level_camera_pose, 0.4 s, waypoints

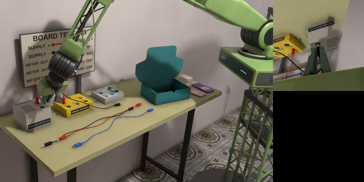R -348 584 1153, -42 84 34, -69 -6 -72, 10. Base. Camera 1502, 3 40 92, 100 -8 0
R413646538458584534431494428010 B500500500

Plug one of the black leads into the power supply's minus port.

R410647541457583536430495429000
